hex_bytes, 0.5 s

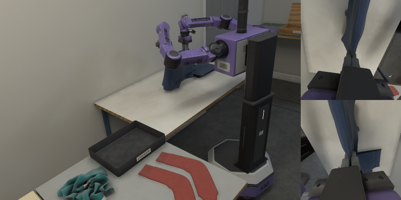R 208 623 1949, 0 100 0, -72 0 70, 9. L 57 607 1795, 6 100 6, 71 0 -70, 5. Base. Camera 900, -5 46 89, 100 10 0

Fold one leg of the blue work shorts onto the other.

7F57FE7D1800800800F257FD7FB7CE800800800F37800800800
